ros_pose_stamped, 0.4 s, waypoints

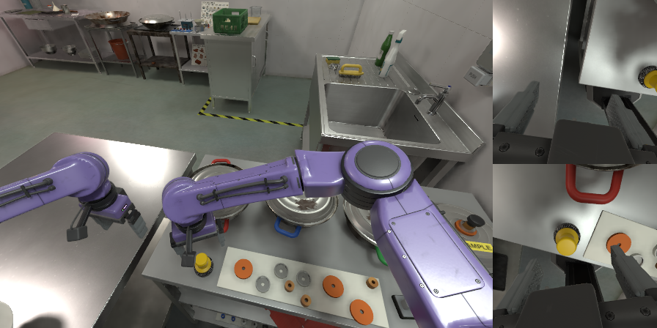R 389 105 133, 1 -3 -100, 26 -97 3, 94. L 430 309 170, 0 0 -100, -26 -97 0, 94. Base. Camera 132 -3 682, 72 -3 -70, -4 -100 0
right_pose: {position: {x: 0.3886, y: 0.1046, z: 0.1331}, orientation: {x: 0.991, y: 0.131, z: 0.001, w: 0.016}}
right_gripper: {position: 0.0940}
left_pose: {position: {x: 0.4295, y: 0.3091, z: 0.1700}, orientation: {x: -0.991, y: 0.131, z: -0.001, w: 0.001}}
left_gripper: {position: 0.0940}
base: {forward: 0.0000, left: 0.0000, turn_left: 0.000}

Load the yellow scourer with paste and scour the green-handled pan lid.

right_pose: {position: {x: 0.3805, y: 0.1182, z: 0.1310}, orientation: {x: 0.991, y: 0.131, z: 0.001, w: 0.001}}
left_pose: {position: {x: 0.4296, y: 0.3089, z: 0.1702}, orientation: {x: -0.991, y: 0.131, z: 0.000, w: 0.001}}
